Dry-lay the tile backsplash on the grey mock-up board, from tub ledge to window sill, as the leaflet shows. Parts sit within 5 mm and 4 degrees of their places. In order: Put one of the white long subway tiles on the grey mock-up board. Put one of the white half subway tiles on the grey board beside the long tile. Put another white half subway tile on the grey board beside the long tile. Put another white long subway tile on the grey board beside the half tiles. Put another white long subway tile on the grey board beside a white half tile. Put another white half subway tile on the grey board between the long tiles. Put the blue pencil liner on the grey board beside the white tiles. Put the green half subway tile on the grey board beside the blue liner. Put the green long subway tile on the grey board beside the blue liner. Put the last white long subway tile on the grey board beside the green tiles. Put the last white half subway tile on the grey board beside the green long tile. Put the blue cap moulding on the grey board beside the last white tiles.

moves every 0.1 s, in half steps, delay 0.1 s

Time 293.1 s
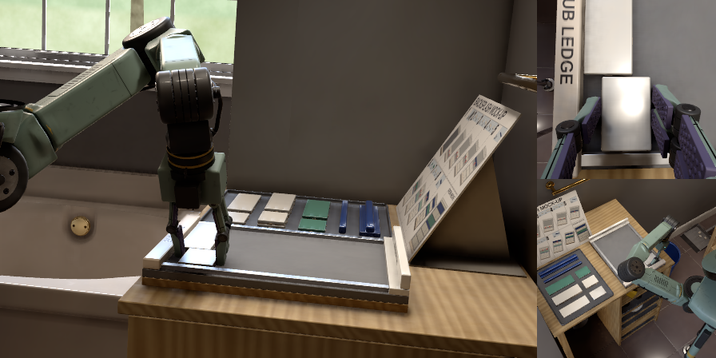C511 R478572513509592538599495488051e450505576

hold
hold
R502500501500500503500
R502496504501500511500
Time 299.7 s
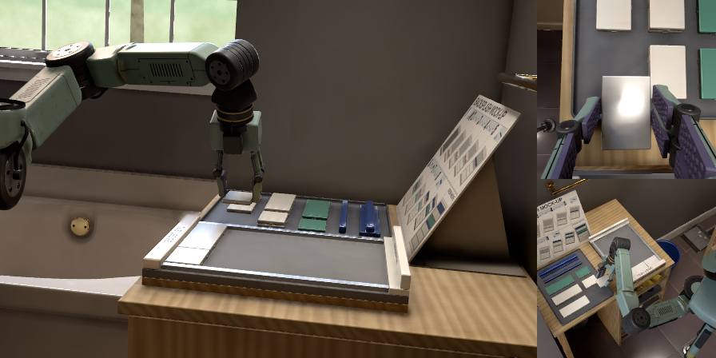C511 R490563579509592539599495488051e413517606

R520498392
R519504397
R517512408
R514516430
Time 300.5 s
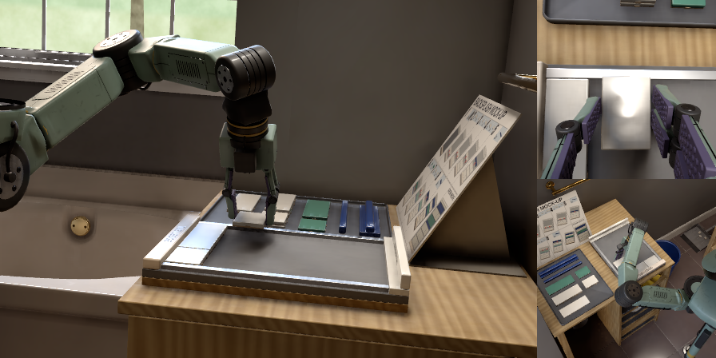C511 R496566549509592538599496488051e433512595

hold
hold
R500512500
R498524499
R498528499
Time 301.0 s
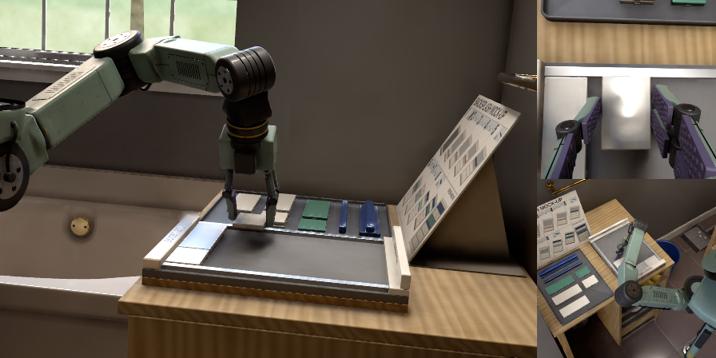C511 R496568549509592538599496488051e434513595

R500524500
R502518501e503514505
R500512503e503514505
hold
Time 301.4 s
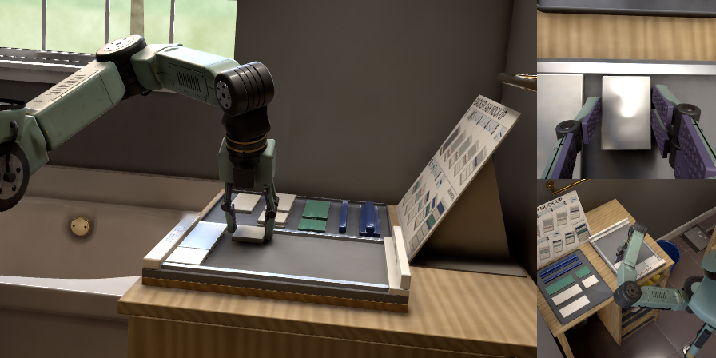C511 R496572549509592538599496488051e434515596

hold
hold
R502502501500500500510
hold
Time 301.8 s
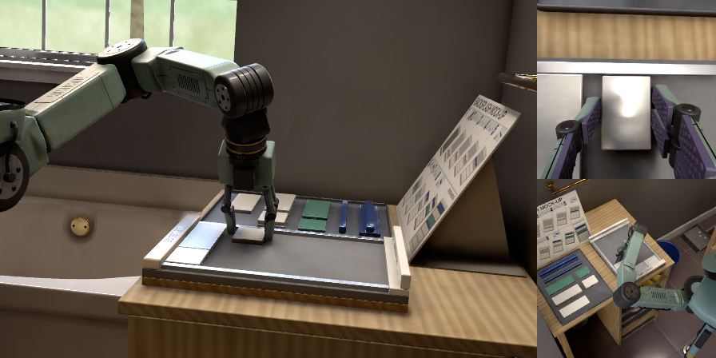C511 R496572549509592538599495488051e434515596

hold
hold
hold
hold
R500496503500500506500
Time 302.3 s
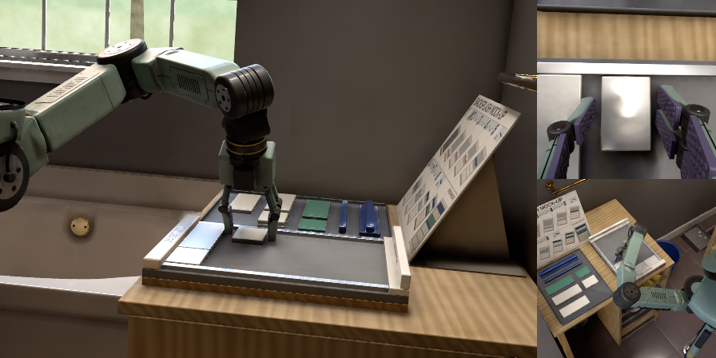C511 R496573549509592538599495488061e434515597

R501490508501500514500
R495490512501500514500
R485494511
R478498510502500501500
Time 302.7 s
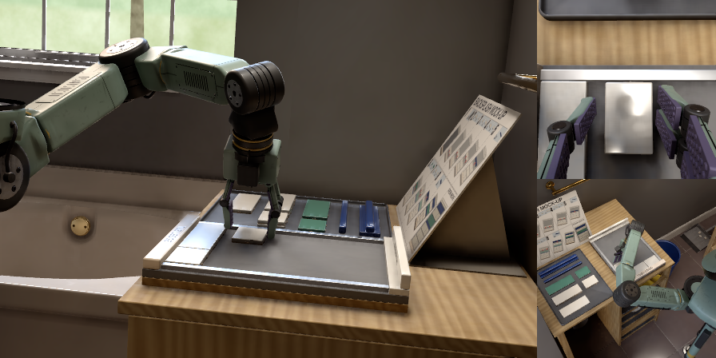C511 R495571551502592539599503488061e435515596

R476500509
R479500506
R485500502
R492500501
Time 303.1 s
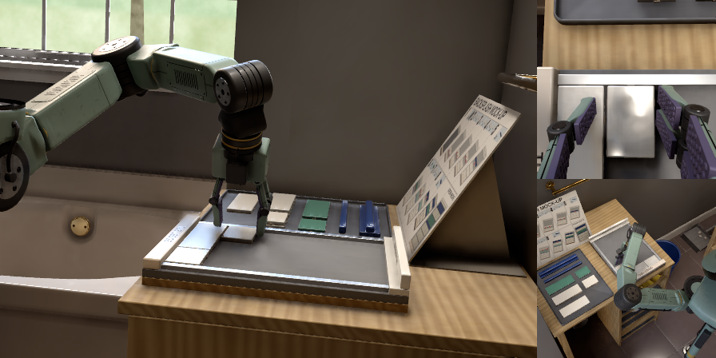C511 R490571552502592539599503488061e431514598

hold
hold
R503492505
R509482514
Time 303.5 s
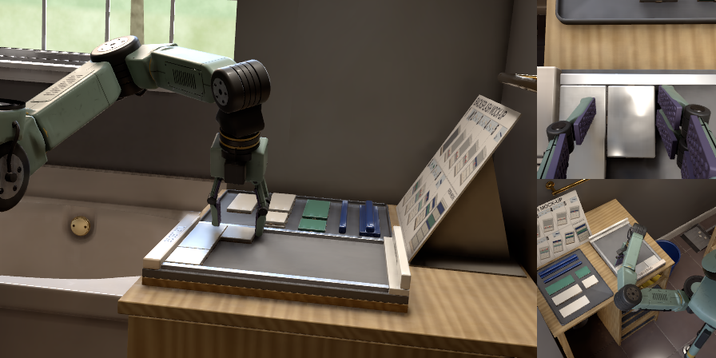C511 R491571552502592539599503488061e431514598

R510472540
R506468566
R500472591500500497500
R497482606501500496500
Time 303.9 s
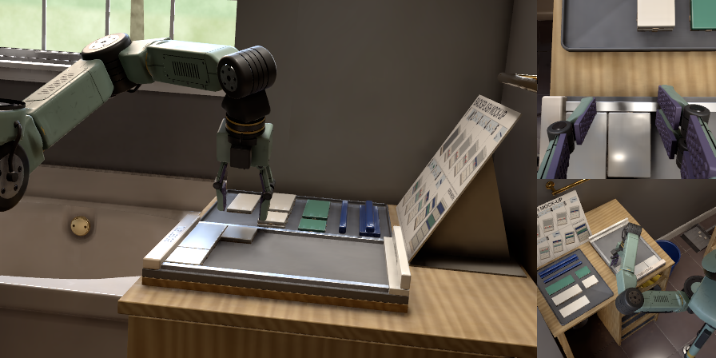C511 R492565564502592539599502488061e423514601

R495492615502500494500
R495500615502500494500e433528531
R497506612501500496500
R497510615501500496500
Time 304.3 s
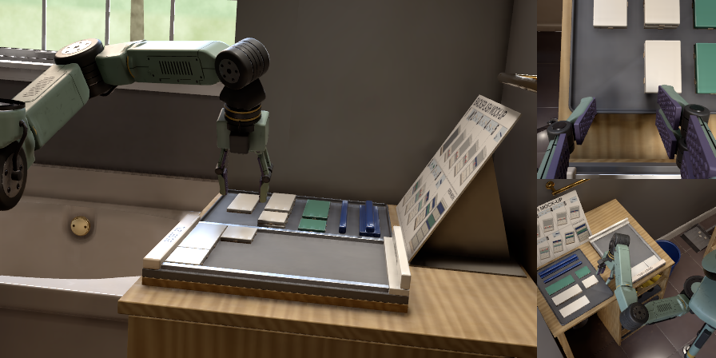C511 R491564588506592539599499488061e409519608

R497512612501500496500
R497514612502500494500
R499518611
R500520609
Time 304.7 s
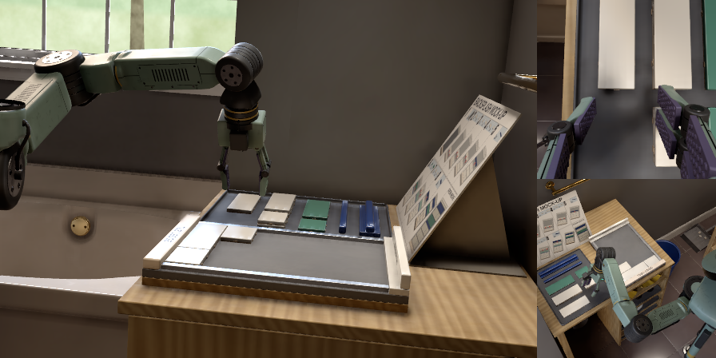C511 R491567611508591540599496488061e399524611

R501520602
R501518586
R500514564
R501512538
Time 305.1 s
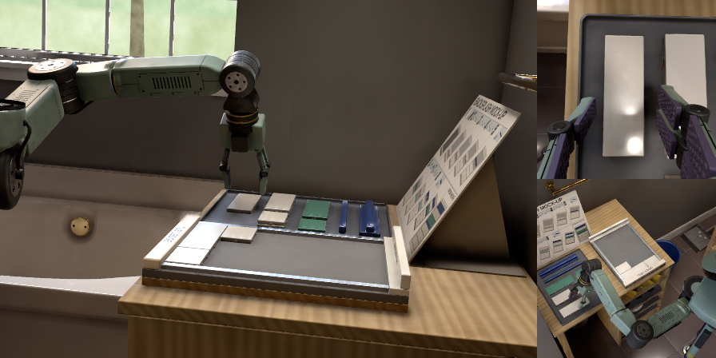C511 R491571630508591540599496488061e396528612

R501506517
hold
hold
hold
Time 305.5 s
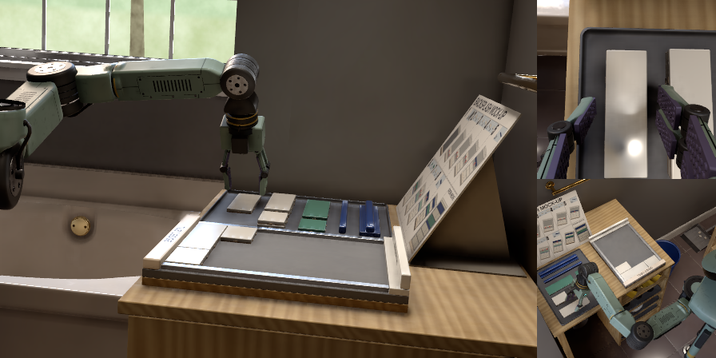C511 R491572632508591540599496488061e396528613

hold
R501510498
R501522498
R500528500
R500526500
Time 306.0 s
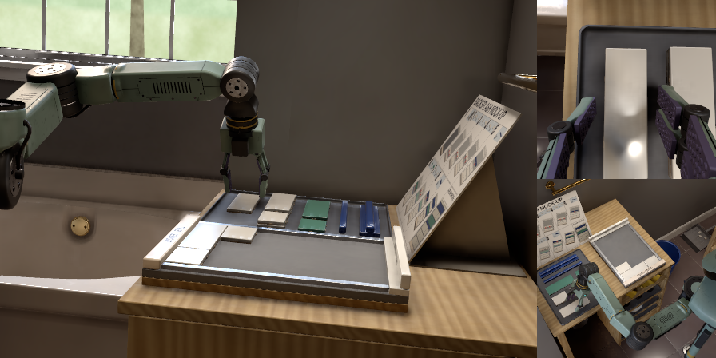C511 R491574632509591540599496488061e396530613

R500520500
R500512500
R500506500
R500502500
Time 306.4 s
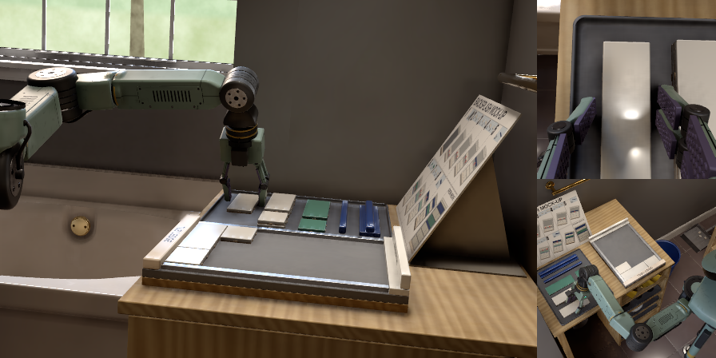C511 R491578632509591540599496488061e396531613

hold
hold
R500500500500502500482
hold
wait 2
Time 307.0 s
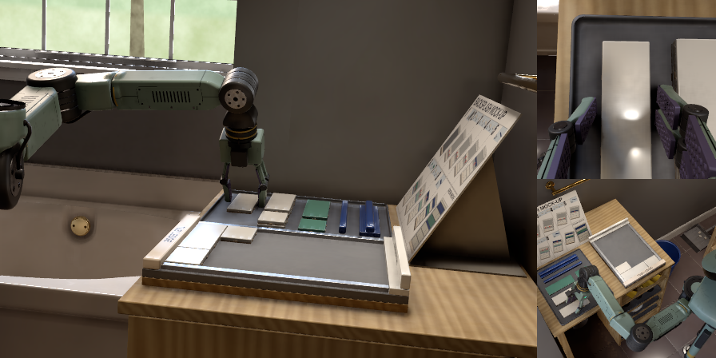C511 R491578632509591540599496487054e396531613

hold
hold
hold
hold
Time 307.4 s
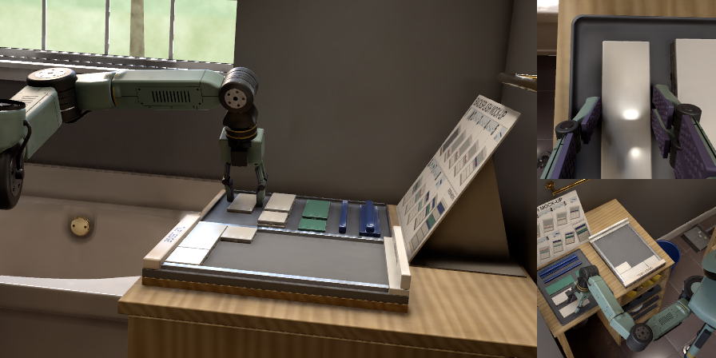C511 R491578632509591540599496487051e396531613

R498494499
R500484494
R502468480
R501456456
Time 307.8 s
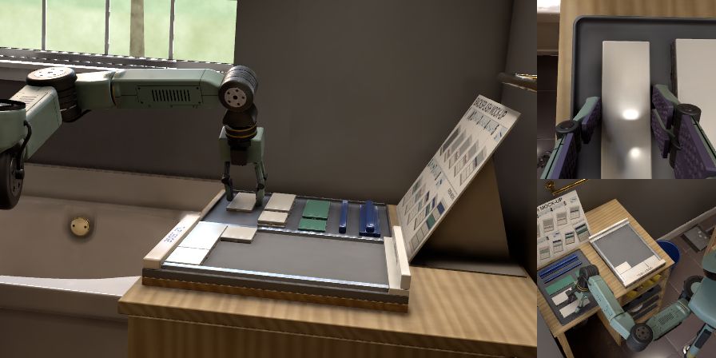C511 R491576631509591540599496487051e396529613

R501452426498498499500
R503458406
R502468395497500500500e526478491
R502476392497500503500e531482492
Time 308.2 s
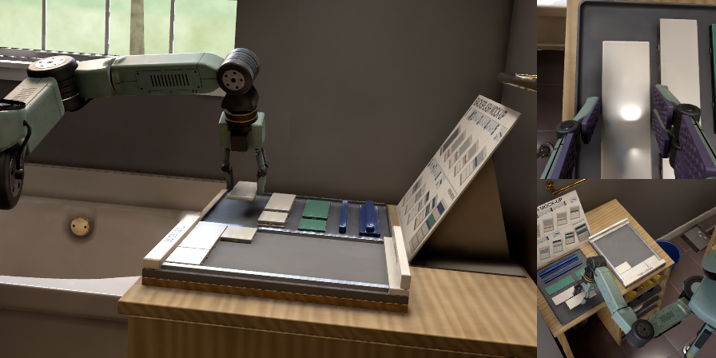C511 R491567615510591540599495488051e399524611

R503482391496500502500
R503486388
R503488385
R501492387496500502500
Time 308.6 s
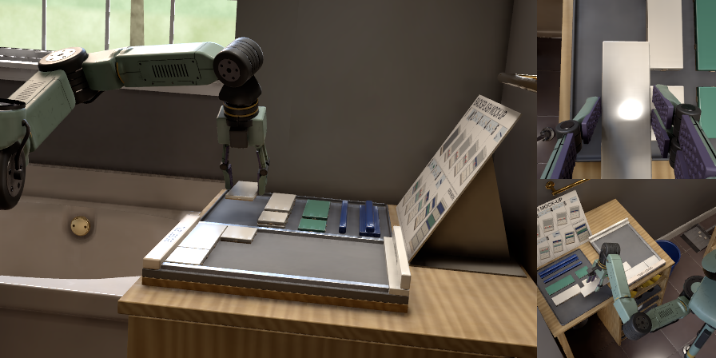C511 R491563593509592539599495488051e407519608

R501494387
R501496387
R503498388
R503498388497500500500e569482467
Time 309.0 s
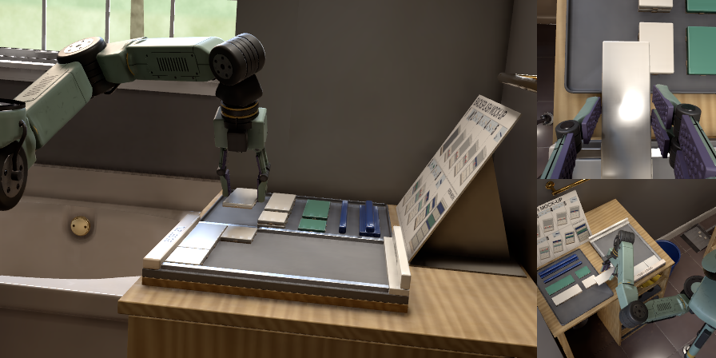C511 R491562569509592537599496488051e418514603

R503500385496500502500
R503502385
R503506385497500500500
R501506389497500500500
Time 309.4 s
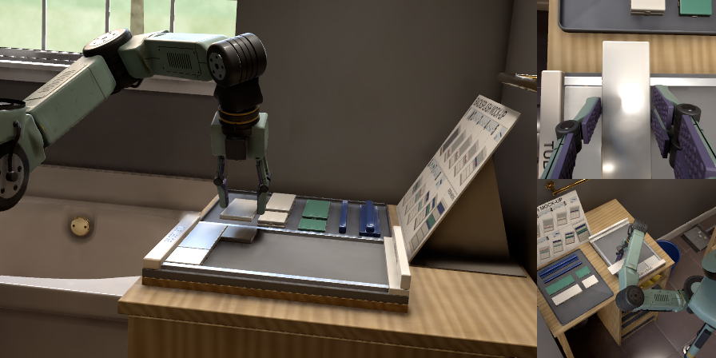C511 R492562546508593536599496488051e433509594

R500508394e567488445
R501510405497500500500
R502512425
R501512450
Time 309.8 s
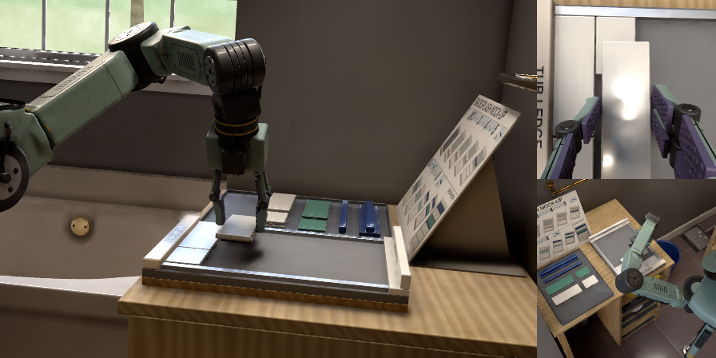C511 R492564525508593535599496488051e446507582

R501510474
R499504492
hold
hold
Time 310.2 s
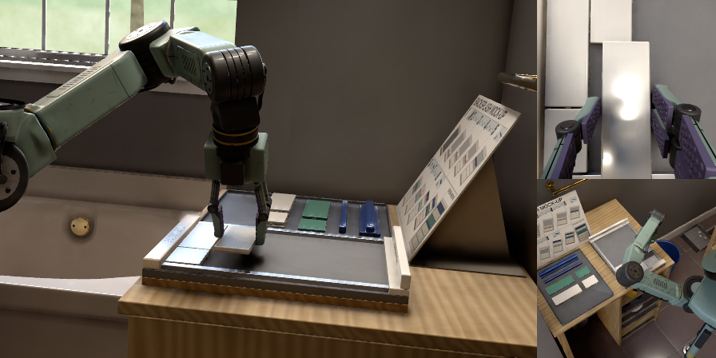C511 R492566520508593535599496488051e448507580

hold
R502510501
R502520501
R503524503
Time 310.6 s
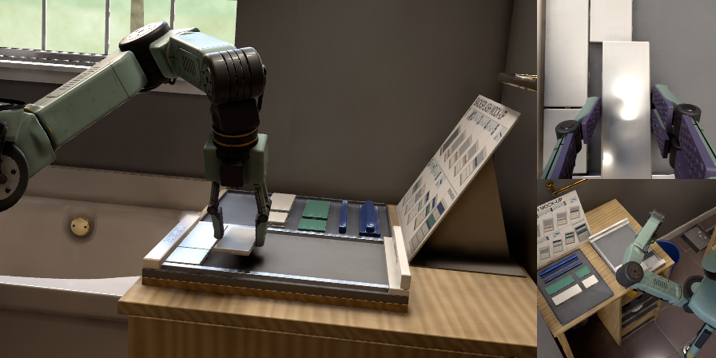C511 R492568520508593535599496488051e448508580

R502520504
R500516503504502498500
R500512500508502499500
R500508497510500498500
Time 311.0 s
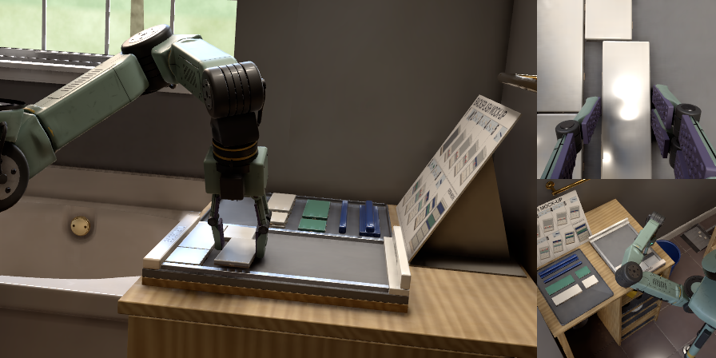C511 R492572521509592537599496487051e449508580

R500506497507500498500
R498504499503500500500
hold
hold
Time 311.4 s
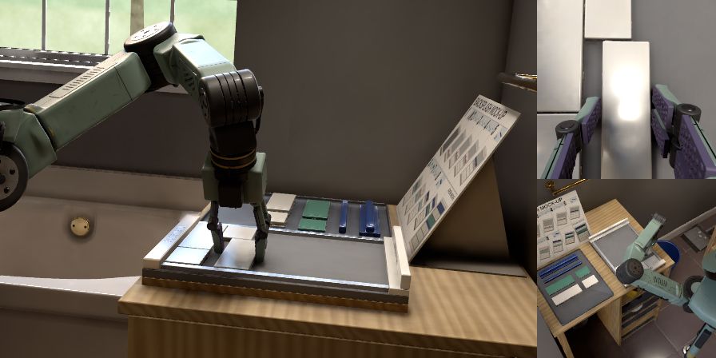C511 R492572520509591540599496487051e451507578

R500500500500500500500
hold
hold
hold
R500500500500500500510
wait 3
R500498503500500503500
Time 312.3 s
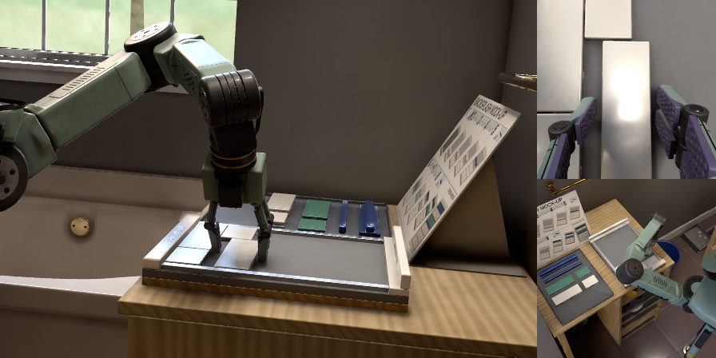C511 R492572520509591540599496487061e450507578

R501494508501500511500
R498492511501500514500
R486496509
R478498507500500503500
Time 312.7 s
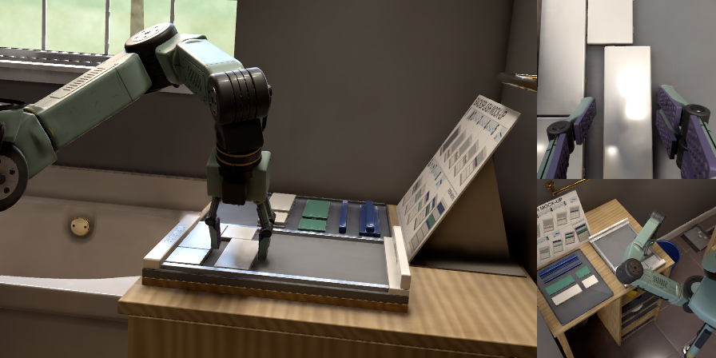C511 R492571522503591541599502487061e450508578

R475500504
R479500503
R483500501
R489500501
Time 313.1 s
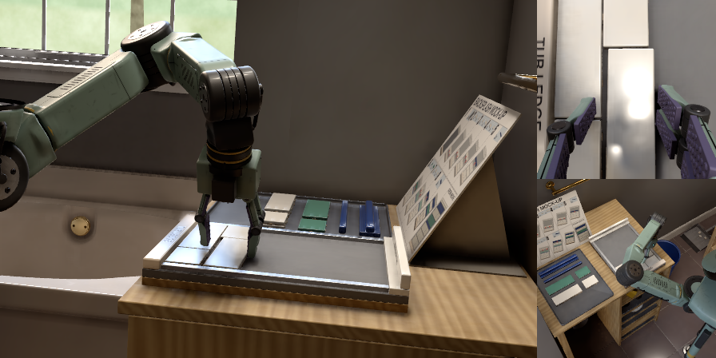C511 R487571523503591541599502487061e448507580

hold
hold
R503492503
R511484512
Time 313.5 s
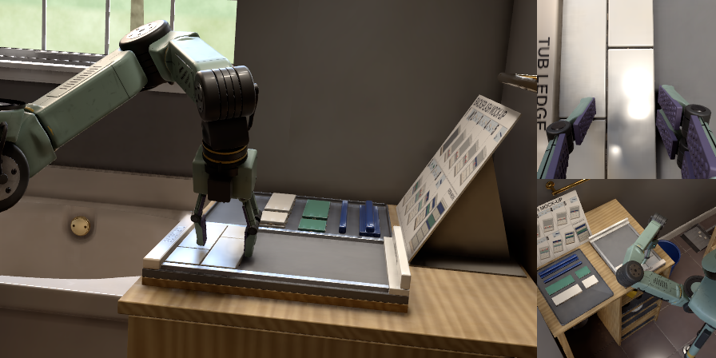C511 R487571523503591541599502487062e448506580

R516476536
R519472560
R521472582
R519478597501500498500e447512552
